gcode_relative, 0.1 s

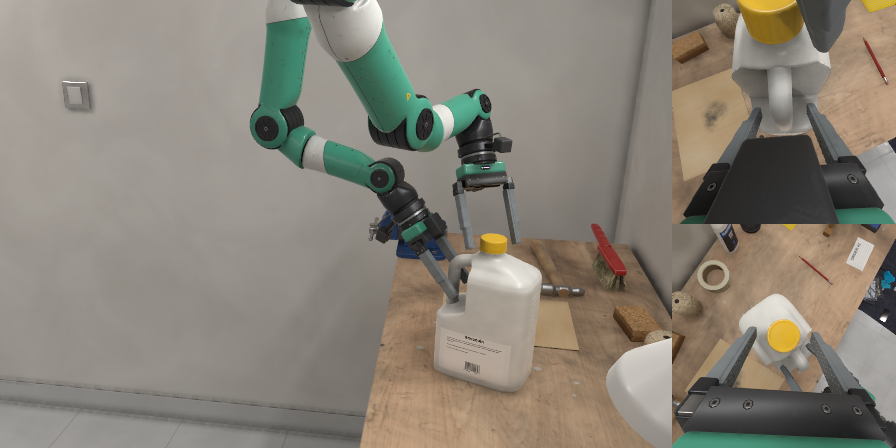R 319 -3 267, 9 -49 -86, -98 -18 0, 80. L 272 30 167, 53 -37 -77, -57 -82 0, 66. Base. Camera -89 -1158 738, 10 93 -35, 99 -11 1

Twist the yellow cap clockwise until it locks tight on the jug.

T1 G91 G1 X0.6 Y6.8 Z8.3 A0.0 B0.0 C1.5 S80.0
T2 G91 G1 X-8.7 Y6.1 Z3.0
